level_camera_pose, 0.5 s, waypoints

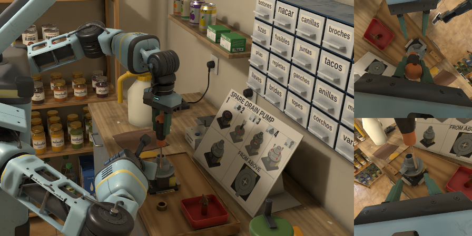R -61 726 1195, 30 53 79, 94 -1 -34, 56. L -27 611 1246, -1 100 0, -77 -1 64, 32. Base. Camera 877, 1 42 91, 100 -3 0
R485682549530553579594499466056 L493653562499600500423499564032 B500500500

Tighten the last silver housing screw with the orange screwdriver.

R485681549 L493654563499600499531501595000
